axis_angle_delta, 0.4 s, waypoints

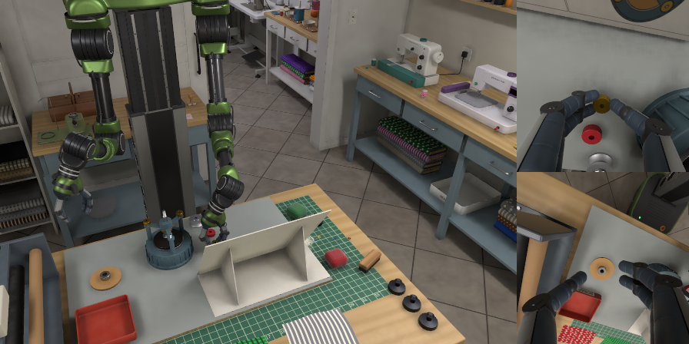R 451 -410 1085, -1 0 -100, -47 88 1, 45, tips 0 -32 145, 12 30 146, -12 30 146. L 561 18 886, 0 0 -100, 5 -100 0, 15, tips 0 18 145, 12 -14 146, -12 -16 146. Base. Camera 1696 -336 1971, -76 35 -55, 42 91 0

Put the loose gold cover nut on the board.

right position: -0.1 -0.1 0.0; gripper: 4.5; thumb: 0.0 0.0 0.0; index: 0.0 0.0 0.0; middle: 0.0 0.0 0.0
left position: 0.2 -0.1 -0.2; gripper: 0.0; thumb: 0.0 -0.6 -0.2; index: 0.0 0.4 -0.2; middle: 0.0 0.9 -0.3
base: 0.0 0.0 0.0
